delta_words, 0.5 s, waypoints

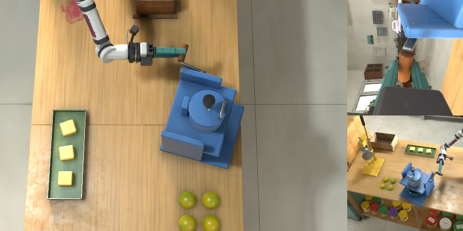R 14 1717 694, 99 17 5, -17 98 5, 22. Camera 1954, -1 96 27, 100 1 0

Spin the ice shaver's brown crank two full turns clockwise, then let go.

R left 7 down 39 away 2 tipleft 1 close 2
